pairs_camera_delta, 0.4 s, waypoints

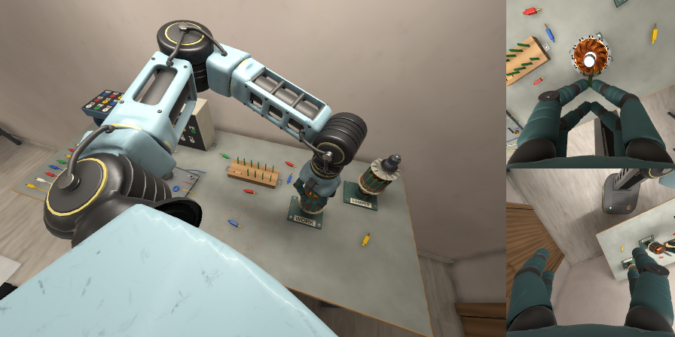R 435 171 -53, 0 59 81, -74 -54 39, 112, tips 19 -66 131, 19 66 131, -19 66 131, -19 -66 131. L 153 69 493, 6 52 85, 68 60 -42, 2, tips 19 8 131, 19 -10 132, -19 -5 130, -19 6 130. Base. Head 42 54. Camera 648, 0 -59 -81

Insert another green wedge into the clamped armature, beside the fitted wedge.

L: position x=+0 y=+6 z=+9 grip=-2 thumb thumb_x=+0 thumb_y=-9 thumb_z=-4 index index_x=+0 index_y=+14 index_z=-6 middle middle_x=+0 middle_y=+10 middle_z=-5 ring ring_x=+0 ring_y=-9 ring_z=-4 | base forward=+0 left=+0 turn_left=+0.0 | head pan=-0.1 tilt=+0.0
